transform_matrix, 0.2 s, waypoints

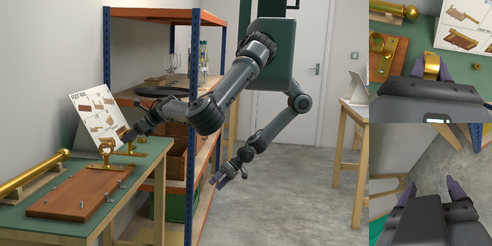R 202 -192 658, 64 25 -72, -32 -77 -55, 79. L 533 179 957, 76 -2 -64, -2 -100 0, 30. Base. Camera 32 1678 1367, 17 -96 -21, -98 -18 3
right matrix: 0.696 -0.319 0.643 0.202 -0.585 -0.772 0.251 -0.192 0.416 -0.551 -0.724 0.658; gripper: 0.079
left matrix: 0.645 -0.022 0.764 0.533 -0.013 -1.000 -0.018 0.179 0.764 0.002 -0.645 0.957; gripper: 0.030
base: 0.000 0.000 0.000

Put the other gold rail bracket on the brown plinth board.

right matrix: 0.696 -0.319 0.643 0.202 -0.585 -0.772 0.250 -0.191 0.416 -0.550 -0.724 0.658
left matrix: 0.643 -0.022 0.766 0.512 -0.013 -1.000 -0.018 0.225 0.766 0.001 -0.643 0.967; gripper: 0.018
